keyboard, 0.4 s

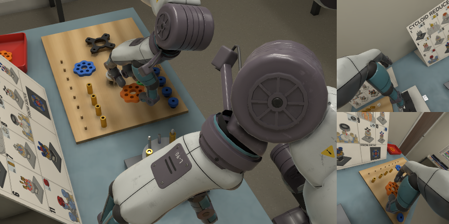R -73 665 711, -2 100 2, -75 -2 66, 29, tips 24 24 134, 25 92 135, 9 56 80. L -12 490 269, 0 100 0, 93 0 37, 119, tips 22 14 152, 30 -130 154, 6 -130 154. Camera 1538, 1 72 70, 100 -1 0

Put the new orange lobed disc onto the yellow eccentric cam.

R> d35 r54 s86 e1 j1 x15
